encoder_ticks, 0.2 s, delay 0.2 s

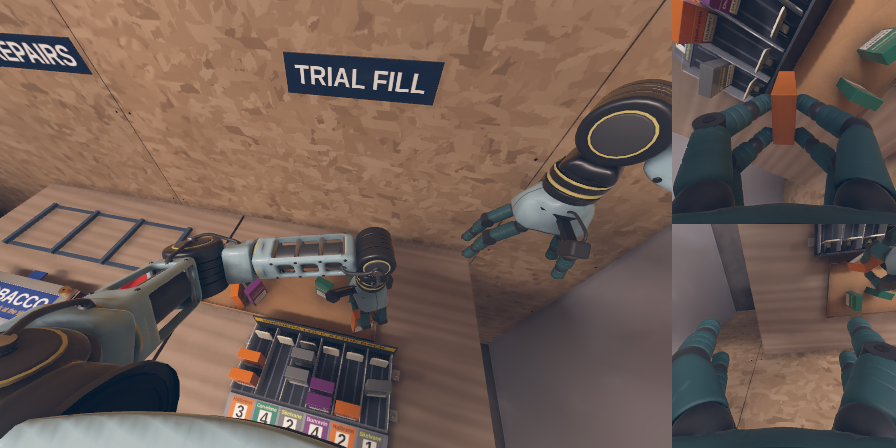R joints 100 50 -85 109 100 -99 -30, 441 -182 442, 0 0 -100, 0 100 0, 112, tips 19 -66 131, 19 66 131, -19 66 131, -19 -66 131. L joints 49 23 -74 104 -123 96 107, 373 27 206, -6 -3 -100, 83 55 -7, 17, tips 19 17 131, 19 -17 130, -19 -17 130, -19 17 130. Torso joints 937. Base. Head 17 49. Camera 129 22 785, 63 20 -75, 30 -95 0
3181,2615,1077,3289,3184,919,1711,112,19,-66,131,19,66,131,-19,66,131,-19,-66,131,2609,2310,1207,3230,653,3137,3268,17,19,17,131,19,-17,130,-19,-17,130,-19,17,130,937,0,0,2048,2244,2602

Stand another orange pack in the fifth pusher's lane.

3181,2614,1077,3289,3184,919,1711,112,19,-66,131,19,66,131,-19,66,131,-19,-66,131,2597,2337,1146,3341,665,3142,3138,2,19,12,129,19,-7,127,-19,-7,127,-19,7,127,937,0,0,2048,2244,2602
